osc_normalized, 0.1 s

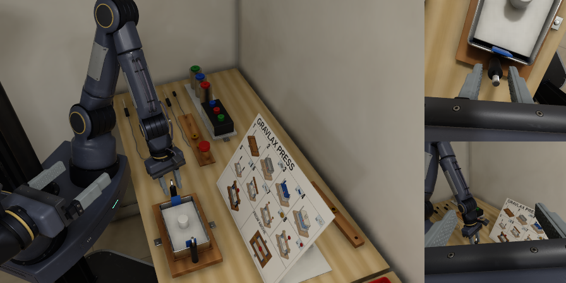R 358 -176 497, 14 99 -7, 97 -13 19, 110. L 334 155 95, 18 -12 -98, -57 -82 -1, 35. Base. Camera 774 -526 993, -30 68 -67, 93 36 -5

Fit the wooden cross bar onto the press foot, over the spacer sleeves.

[-0.002, 0.001, 0.001, 0.000, 0.000, 0.000, -1.00, -0.021, 0.014, 0.115, -0.023, 0.015, 0.068, -0.25, 0.000, 0.000, 0.000]
